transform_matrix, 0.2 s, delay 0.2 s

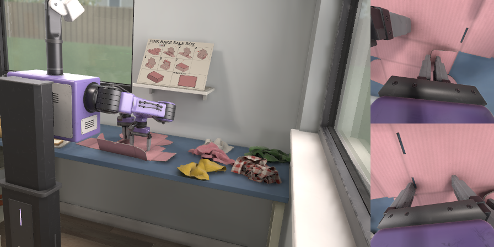R 538 -152 15, 1 0 -100, -2 100 0, 93. L 602 -31 39, -1 -11 -99, 2 99 -11, 13. Base. Camera -1034 -937 629, 92 31 -25, 33 -94 7
right matrix: -1.000 -0.024 0.007 0.538 -0.024 1.000 -0.001 -0.152 -0.007 -0.001 -1.000 0.015; gripper: 0.093
left matrix: -1.000 0.018 -0.006 0.602 0.019 0.994 -0.106 -0.031 0.004 -0.106 -0.994 0.039; gripper: 0.013
base: 0.000 0.000 0.000

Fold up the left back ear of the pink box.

right matrix: -0.999 -0.034 -0.003 0.538 -0.034 0.999 -0.004 -0.153 0.003 -0.004 -1.000 0.000; gripper: 0.094
left matrix: -1.000 0.020 -0.006 0.605 0.020 0.994 -0.104 -0.009 0.004 -0.104 -0.995 0.059
